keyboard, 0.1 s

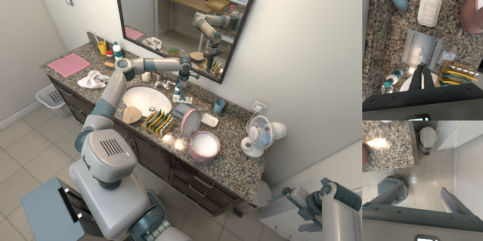R 502 731 114, 0 100 0, 67 0 -74, 128. L 97 843 841, 5 100 -3, -14 -2 -99, 7. Base. Camera 984, 8 80 60, 99 -10 0

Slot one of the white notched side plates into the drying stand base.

L> d16 f4 w8 e5 x7
